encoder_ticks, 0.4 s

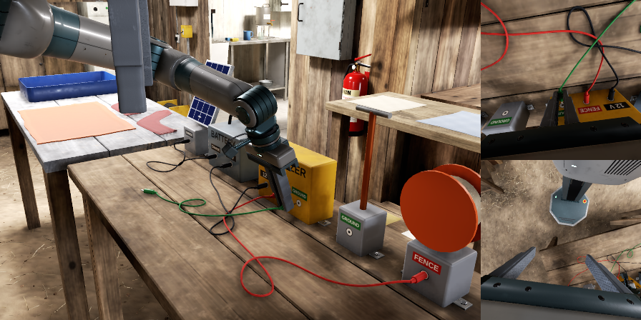R joints 127 26 -94 132 -57 78 -78, 356 -66 417, 0 0 -100, 0 100 0, 128. L joints 65 52 -85 105 51 -76 82, 635 349 55, 31 14 -94, -41 91 0, 11. Torso joints 836. Base. Camera 398 -544 505, 14 93 -35, 99 -15 0
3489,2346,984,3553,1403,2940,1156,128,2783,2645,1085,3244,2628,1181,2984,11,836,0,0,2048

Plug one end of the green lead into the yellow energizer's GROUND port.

3489,2346,984,3553,1404,2940,1156,128,2787,2638,1088,3216,2635,1190,2963,0,836,0,0,2048
